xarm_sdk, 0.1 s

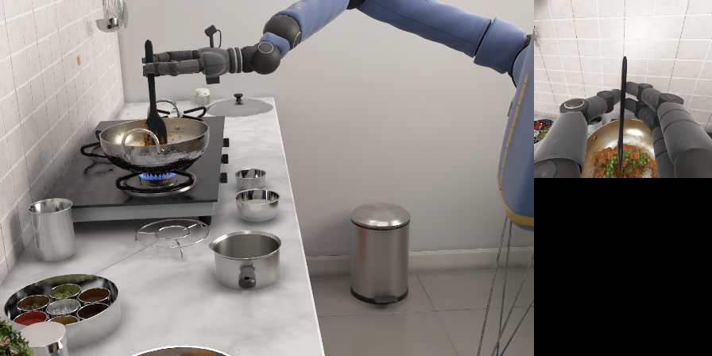R 985 291 373, 91 41 -1, 41 -91 -4, 0, tips 0 -13 176, 15 10 177, -15 11 178. Base. Camera 361 1850 658, 22 -92 -32, -98 -22 -4
arm.set_servo_cartesian([985.4, 291.0, 372.8, -107.0, -87.7, -48.8])
arm.set_gripper_position(3)
arm.move_thumb(0.0, -12.5, 175.6)
arm.move_index(15.2, 10.2, 177.2)
arm.move_middle(-15.2, 10.7, 177.8)
base.move(0.0, 0.0, 0.0)

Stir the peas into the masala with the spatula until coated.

arm.set_servo_cartesian([979.9, 287.7, 376.1, -106.8, -84.3, -39.2])
arm.set_gripper_position(0)
arm.move_thumb(0.0, 16.3, 159.5)
arm.move_index(15.2, -10.4, 167.2)
arm.move_middle(-15.2, -15.8, 164.1)
base.move(0.0, 0.1, 0.0)
